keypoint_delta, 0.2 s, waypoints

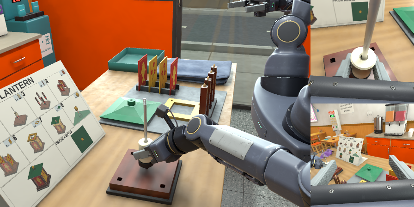R 318 183 1176, -95 7 -32, -32 2 95, 110. L -37 491 684, -66 57 49, 60 0 80, 39. Base. Camera 582, 0 45 89, 100 1 0

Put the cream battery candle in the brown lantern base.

R500500500500500501500500501 L500515499492501491506501509
